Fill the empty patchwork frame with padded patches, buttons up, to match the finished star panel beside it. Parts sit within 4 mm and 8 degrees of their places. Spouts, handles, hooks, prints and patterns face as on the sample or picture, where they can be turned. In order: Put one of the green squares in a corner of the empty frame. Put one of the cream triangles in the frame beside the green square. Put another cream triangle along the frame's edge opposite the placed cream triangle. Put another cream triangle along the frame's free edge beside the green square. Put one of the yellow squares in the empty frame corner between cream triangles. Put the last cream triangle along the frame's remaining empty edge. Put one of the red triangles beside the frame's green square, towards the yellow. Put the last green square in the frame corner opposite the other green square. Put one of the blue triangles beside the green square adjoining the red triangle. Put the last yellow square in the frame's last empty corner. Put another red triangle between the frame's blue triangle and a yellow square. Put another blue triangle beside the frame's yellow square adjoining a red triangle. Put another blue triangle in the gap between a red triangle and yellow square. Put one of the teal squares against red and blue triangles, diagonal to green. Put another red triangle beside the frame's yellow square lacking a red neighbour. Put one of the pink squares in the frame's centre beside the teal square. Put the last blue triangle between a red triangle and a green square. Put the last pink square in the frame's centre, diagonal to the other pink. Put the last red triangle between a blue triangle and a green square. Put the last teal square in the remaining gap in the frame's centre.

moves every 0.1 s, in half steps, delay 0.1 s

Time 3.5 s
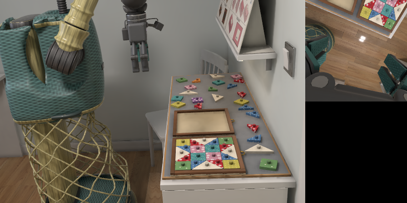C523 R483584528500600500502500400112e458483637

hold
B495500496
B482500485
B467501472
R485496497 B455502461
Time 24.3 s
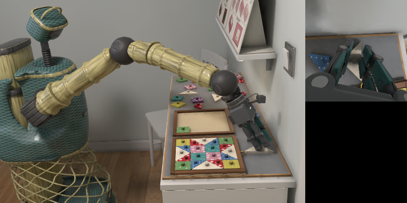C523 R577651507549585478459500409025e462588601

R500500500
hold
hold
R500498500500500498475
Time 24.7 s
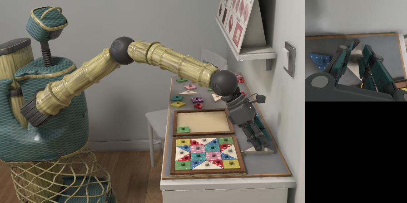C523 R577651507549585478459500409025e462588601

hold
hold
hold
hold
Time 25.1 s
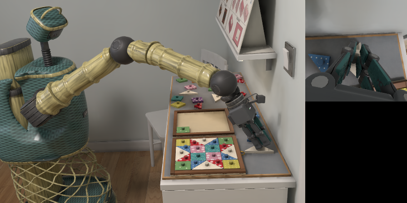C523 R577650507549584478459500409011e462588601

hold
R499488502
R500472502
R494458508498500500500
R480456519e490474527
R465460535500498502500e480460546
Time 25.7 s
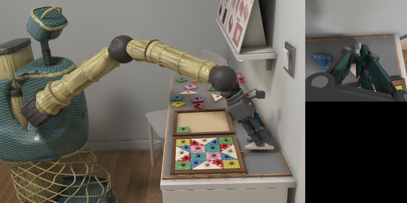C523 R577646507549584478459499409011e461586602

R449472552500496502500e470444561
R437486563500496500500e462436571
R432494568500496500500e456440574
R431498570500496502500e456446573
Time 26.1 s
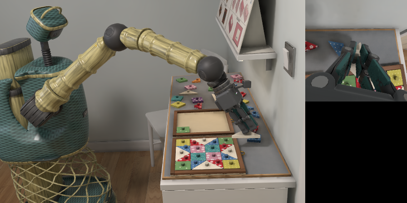C523 R566640517550584478461499408011e454574614

R429500571501496504500e454448571
R429498571500496502500e448448564
R430498568500496502500e434440543
R433502564500496502500e428438524
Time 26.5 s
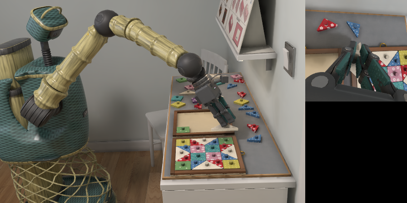C523 R551639532551584480464499407011e443562630

R439506560500496502500e429442513
R453512551500496502500
R467518535502496501500
R482520519
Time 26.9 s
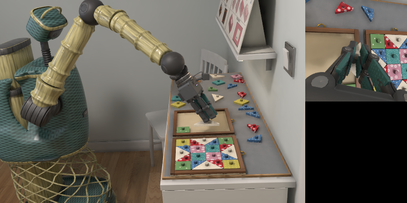C523 R538640545551584480467498406011e428550634

hold
hold
R500500502
hold
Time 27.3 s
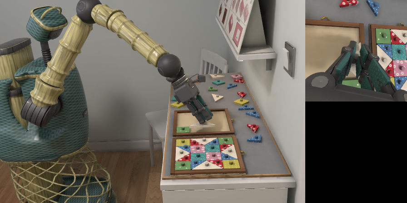C523 R535643547551584482468499405011e426548634

R500504500
R500514498
R500522498
R500522498
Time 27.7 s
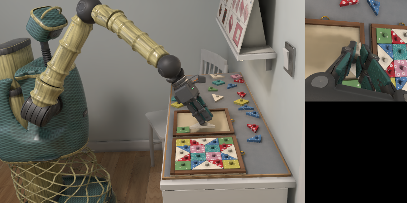C523 R535645547551584482468499405011e427549634

R500518500
R500514498
R500510498
hold
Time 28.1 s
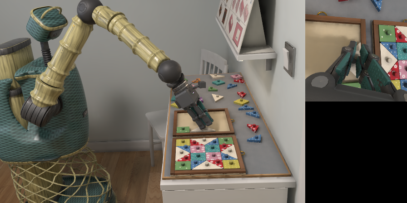C523 R535649546551584482468499405011e427549632

hold
R500502502500500500513
hold
hold
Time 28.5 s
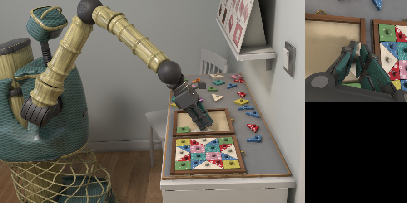C523 R535649546551584482468499405015e427549631

hold
R500498500
R500482500
R501464504e497500521
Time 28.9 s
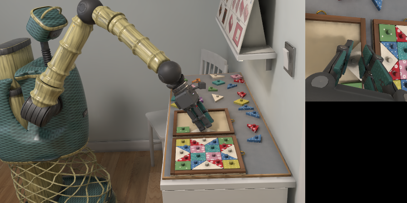C523 R535649546551584482468499405025e427549631

R505454521500498502500e490496527
R510458543e477486516
R516472566501496504500e470482511
R521488587501494504500e473484517
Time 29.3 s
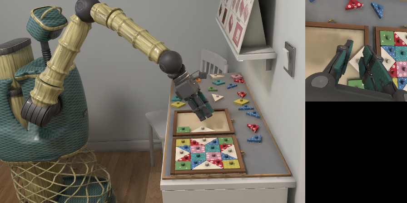C523 R537641553550585483469499405025e425547635

R525498603501494504500e475486516
R527500609501496504500e474486511
R525498609501496504500e477488506
R527500611503494503500e483490504
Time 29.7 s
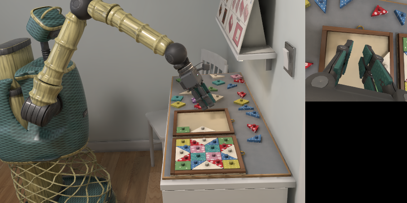C523 R542640575548586485472499404025e419544639

R527498609503494503500e490494511
R527500609503494503500e494498510
R527500611501494504500e497498503
R527500609501494504500e499498494
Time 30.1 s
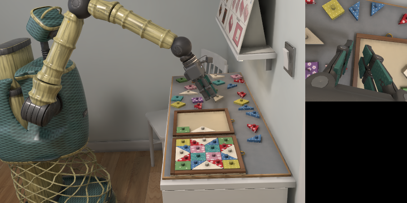C523 R548640599546588487476499403025e416543642

R526498607503494503500e503502495
R524500607503494503500e509506502
R527500611503494503500e514508497
R525500611501496506500e518508487
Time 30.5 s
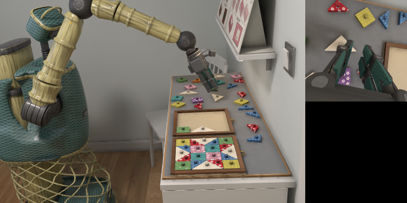C523 R553640623544589490480499402025e417544643

R527500609501496504500e522510482
R526500607503494503500e525514492
R527500609503494503500e532520494
R527500609501494504500e535524493
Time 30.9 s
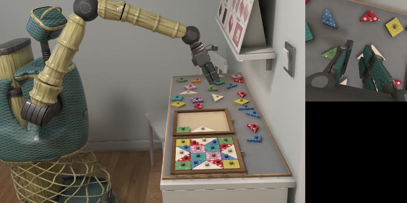C523 R559640647541591492483499401025e421546642

R526500607503494503500e538526497
R524500607503494503500e544532493
R525500609501496504500e549538498
R526500607501496504500e552544502
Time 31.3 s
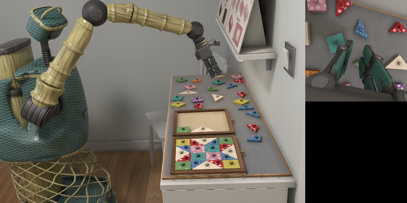C523 R564640671538592494487499401025e430553641

R527500609503494503500e556548503
R526502607503494503500e558554509
R526504599501494504500e550558521
R521510587500494502500e545556524
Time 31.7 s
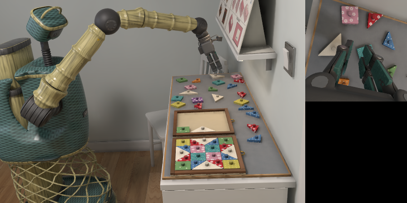C523 R570640695535594495490499400025e442563643

R514514565502496501500e538546511
R509516539502498501500e525532508
R504512517e512516505
hold
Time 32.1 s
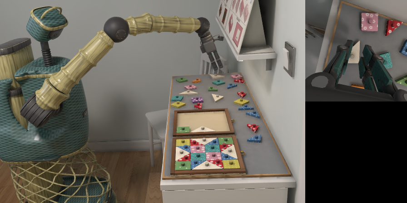C523 R573643707533594497493499400025e450574647

R500498500
hold
R500502500
R500514498
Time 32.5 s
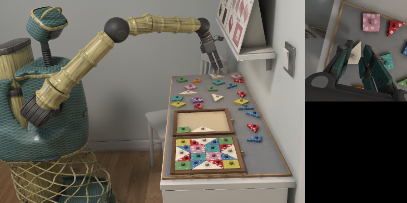C523 R573643707534594497493499400025e451574647

R501526496
R501534496
R501530498500500498500
R500522500
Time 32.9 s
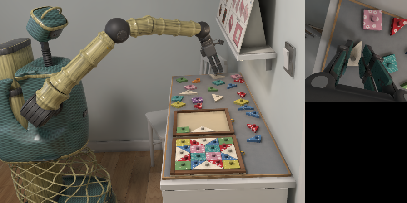C523 R573649706534594497493499400025e451575647

R498514500
hold
R500502500
hold
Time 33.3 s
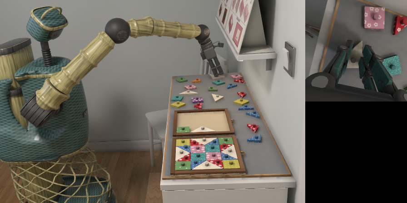C523 R573652706535594497493499400025e451575647

hold
R500498500500500500475
hold
hold
hold
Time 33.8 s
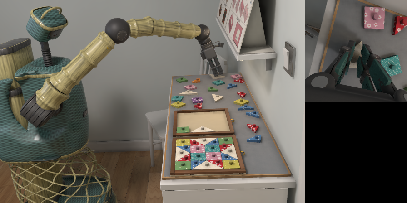C523 R573652706535594497493499400012e451575647

R500496500
R500482500
R498464499502498500500
R494456483502496500500
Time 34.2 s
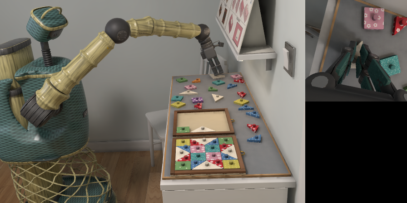C523 R573650706535594497493499400012e451575647

R488458460500494500500
R480468435500490500500
R475480415500488502500e477458415
R472490402500486502500e476460403
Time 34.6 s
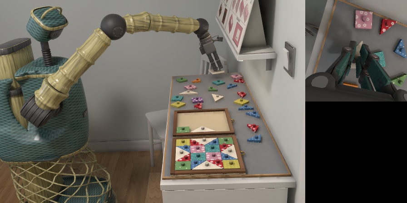C523 R571642698535594499498500400012e447568639

R471498396500486502500e472464402
R469498398500488500500e469468407
R469498398500488500500e469474407
R469500397498488500500e469480407
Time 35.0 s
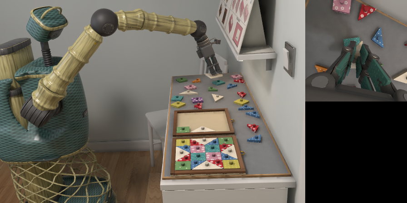C523 R564641676535594503508500400012e441560618

R469500397499488502500
R469498397500488502500
R471498398500486500500
R471500398498486500500
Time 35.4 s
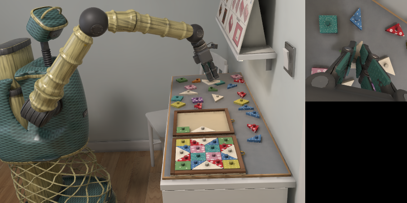C523 R558641653534594506517500402012e434556597

R471500396498488500500e465504408
R469498397500488500500
R469498397500488502500
R469500398500488502500
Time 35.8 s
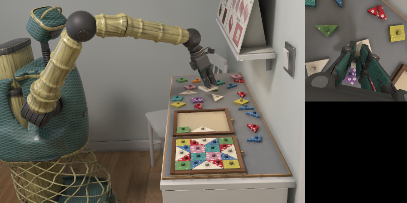C523 R552641630534594509527500404012e426556577

R469502398498488500500e461520415
R471500396498488500500
R471500398500488500500
R473502408500486500500
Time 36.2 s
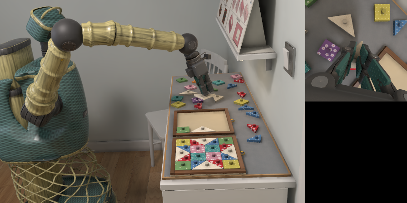C523 R545641608533594512536500407012e417560558

R475508422500488500500
R481516441498490500500e480526451
R489520464498494500500
R496514484
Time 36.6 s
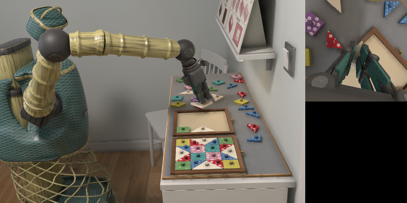C523 R540643590532594516545500410012e410566544

R497502497500498500500
hold
hold
R500510502500502502500
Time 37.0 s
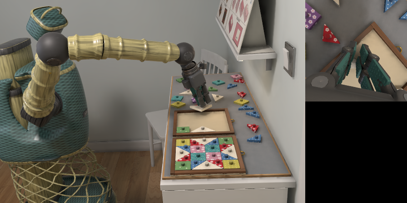C523 R539645588531594516546500411012e409568542

R500520502500504500500
R500524500
R498520500
R499516502
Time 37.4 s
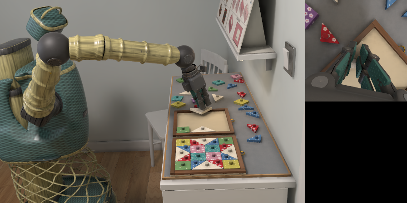C523 R539648588531594515545500411012e410568542

R501512504
R501506504
hold
hold
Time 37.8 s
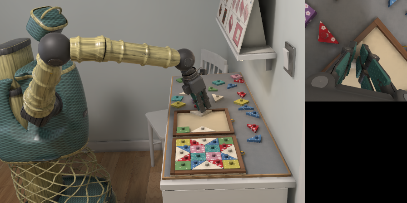C523 R539651588531594515545500410012e410568542

R500502500500500500513
hold
hold
hold
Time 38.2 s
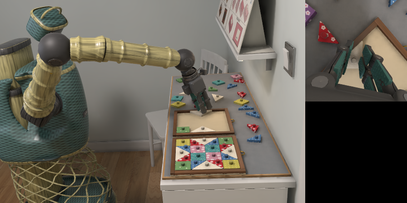C523 R539651588531594515545500410025e410568542

R500496502
R500480502
R501464504
R508456515500508500500
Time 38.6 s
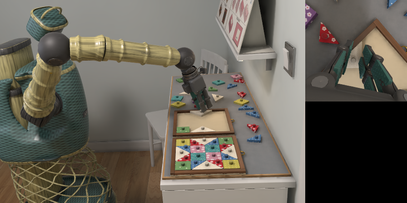C523 R539648588531594515545500410025e410568542

R518458533499516502500
R534474555499522502500e534472562
R542492572500524500500
R548502579500526500500
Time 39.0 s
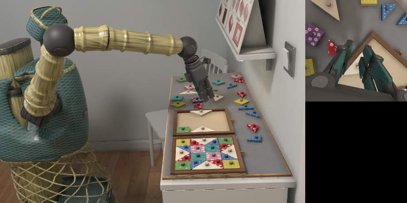C523 R544641597532594511533500406025e413562551

R551500584500528500500
R552498588498528500500
R550500587498526500500e553490598
R546504577500526500500
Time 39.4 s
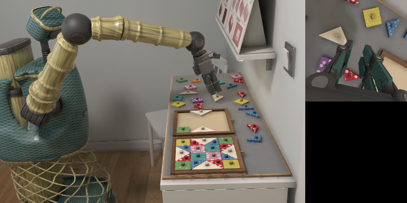C523 R555641615533594504513499401025e424557572

R538508565500526500500
R528512549500522498500
R518516533500514498500
R508510515500508500500
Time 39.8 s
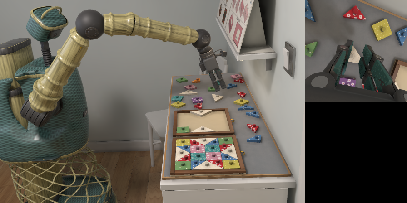C523 R563644628533594497495499400025e433557590

hold
hold
R500500498
hold
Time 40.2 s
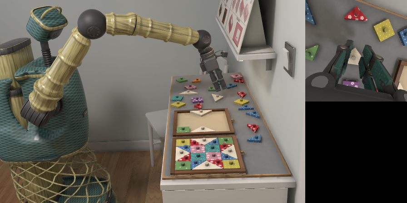C523 R563644629533594497493499400025e435557594

R500500500
hold
R500500500
hold
hold
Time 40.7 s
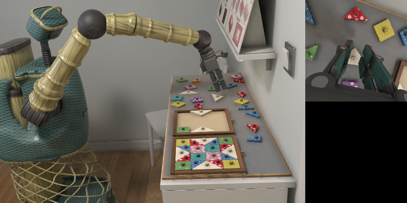C523 R564645629533594497493499400025e435558594

hold
R498518500501500498500
R498536499
R500536498
R500524500
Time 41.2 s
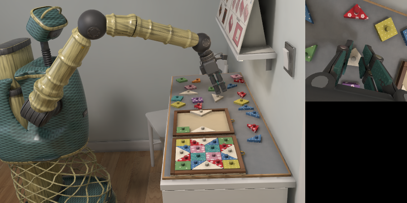C523 R563649629534594497493500400025e435558593

R499512502
hold
hold
hold
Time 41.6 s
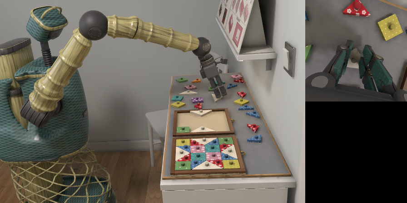C523 R563652629534594497493500400025e436559593

R500500500500500500475
hold
hold
hold
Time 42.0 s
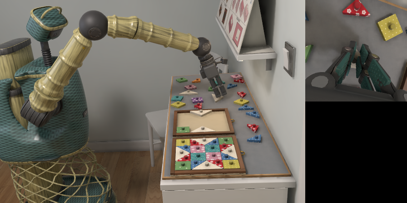C523 R563652629534594497493500400012e436559593

R500488502e497500495
R500470502e492496494
R494458491e484488492
R482456476e471482484
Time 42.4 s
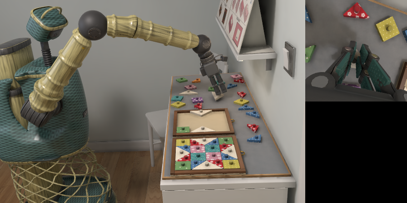C523 R563648629534594497493500400012e435558593

R467464457500502500500e459476469
R452474438500504500500e448474455
R442484424500504500500e440474447
R436494417498504500500e437478443
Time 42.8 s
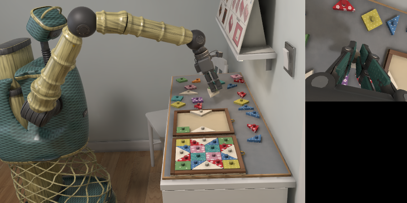C523 R555641618535594497491500400012e427553586

R434500413498504500500
R434500415500504502500
R434498413500504502500
R435500413498504500500e435492444
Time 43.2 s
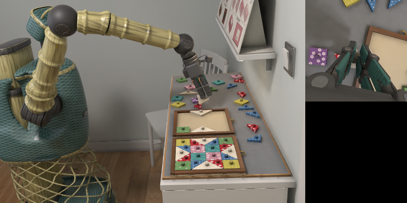C523 R541641599535594496488500401012e413549573

R436500415498504500500
R436500415500504502500
R439500420500504502500
R445506427498504500500e443502458
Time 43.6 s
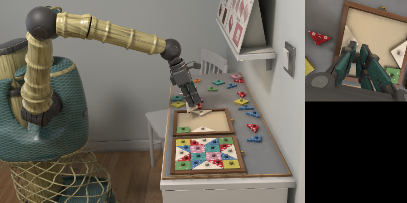C523 R527641580535594495486500401012e398548561

R455512441498504500500
R470518460
R484516477
hold
